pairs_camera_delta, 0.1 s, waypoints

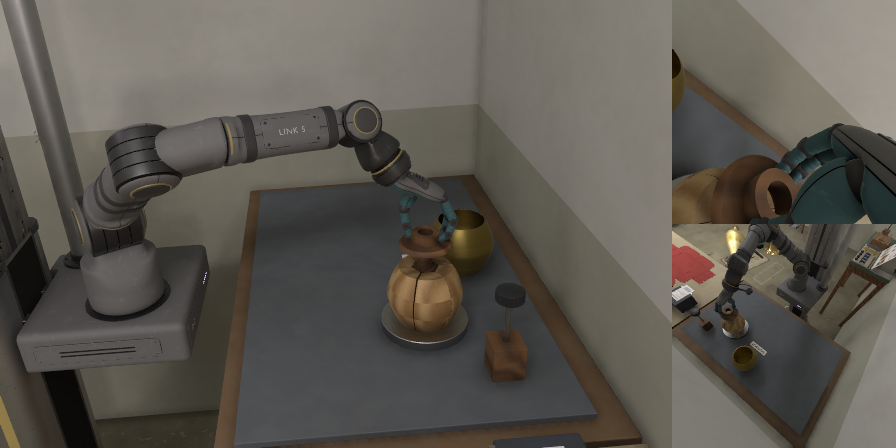R 147 14 1046, 5 89 46, 98 3 -17, 38, tips 13 13 104, 17 64 105, 3 65 105. Base. Camera 694, -5 -89 -46

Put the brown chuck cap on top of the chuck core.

position x=+0 y=+3 z=-1 rotation rx=-0.2 ry=-0.5 rz=-0.2 grip=-15 thumb thumb_x=+1 thumb_y=+19 thumb_z=-4 index index_x=-1 index_y=-14 index_z=-3 middle middle_x=+0 middle_y=-7 middle_z=-2 | base forward=+0 left=+1 turn_left=+0.0
